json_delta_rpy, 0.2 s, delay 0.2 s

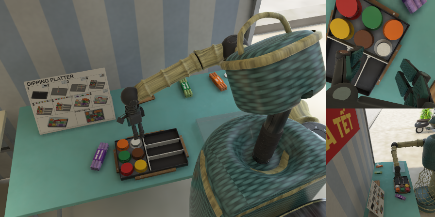R 647 171 941, 0 1 -100, 100 0 0, 80. Base. Camera -215 349 2039, 63 -24 -74, -38 -92 -3

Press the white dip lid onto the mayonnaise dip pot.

{"arm": {"position": {"x": 20.5, "y": -52.7, "z": -0.7}, "rotation": {"roll": 0.2, "pitch": -0.1, "yaw": -0.5}}}
